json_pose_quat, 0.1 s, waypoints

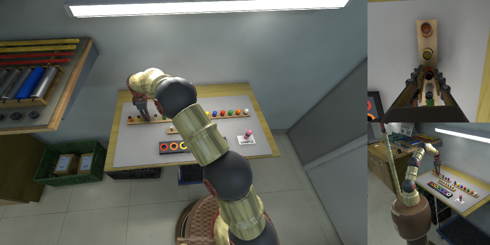R 616 444 59, 0 0 -100, 99 12 0, 23. Camera 50 200 859, 55 1 -83, 3 -100 0
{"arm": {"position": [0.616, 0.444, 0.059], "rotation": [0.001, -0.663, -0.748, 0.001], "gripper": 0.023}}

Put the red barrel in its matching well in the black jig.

{"arm": {"position": [0.605, 0.437, 0.082], "rotation": [0.004, -0.665, -0.747, 0.000], "gripper": 0.000}}
